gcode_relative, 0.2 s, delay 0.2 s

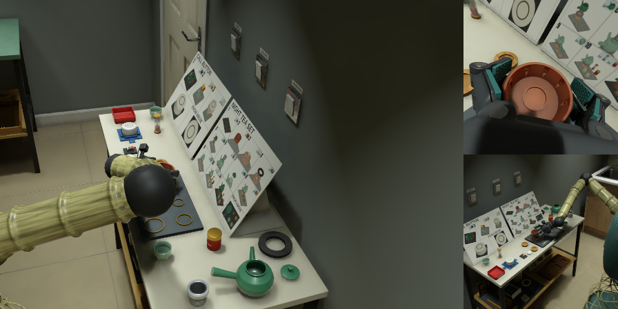R 772 -6 66, 81 25 -53, 30 -96 0, 102. Base. Camera 125 -1215 1099, 51 65 -57, 82 -57 7

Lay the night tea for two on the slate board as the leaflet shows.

G91 G1 X1.0 Y-1.6 Z-2.7 A0.0 B0.0 C0.0 S92.9
